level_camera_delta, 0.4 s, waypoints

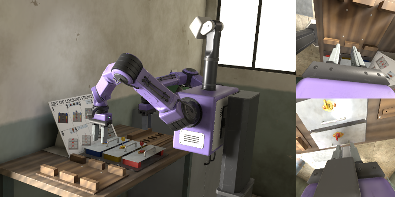R 25 507 1869, 4 100 -3, 52 0 86, 30. L -185 510 1626, 0 100 0, -85 0 52, 36. Base. Camera 667, 1 19 98, 100 -6 0

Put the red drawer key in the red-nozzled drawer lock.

R543497548500500499500 L500500501500500500500 B500500500
